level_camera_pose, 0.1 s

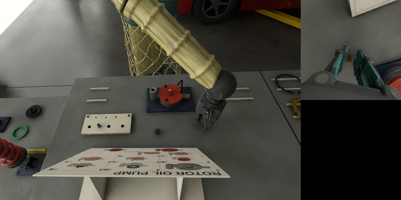R 180 592 309, 0 100 1, -81 0 59, 27. Base. Camera 632, -5 81 59, 100 6 0
R545648327500600501419500559027 B500500500

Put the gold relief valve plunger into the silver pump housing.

R545649327500600500419500559027
